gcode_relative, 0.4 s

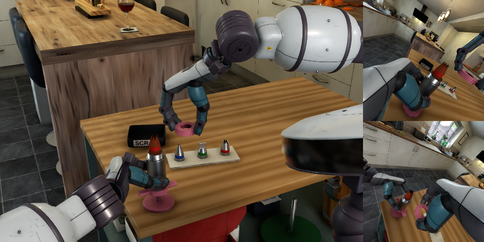R 698 22 204, 0 0 -100, 79 62 0, 42, tips 22 23 153, 31 86 154, 6 85 154. L 696 107 84, 22 -86 -47, -97 -25 0, 39, tips 22 -26 153, 30 -85 155, 5 -85 154. Camera -120 368 647, 83 -34 -44, -39 -92 -3

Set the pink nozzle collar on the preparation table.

T1 G91 G1 X0.5 Y-37.4 Z-75.2 A0.1 B0.0 C-10.8 S27.2
T1 M100 (thumb) -1.2 0.1 0.1
T2 G91 G1 X0.0 Y0.0 Z0.0 A0.0 B0.0 C0.0 S23.7
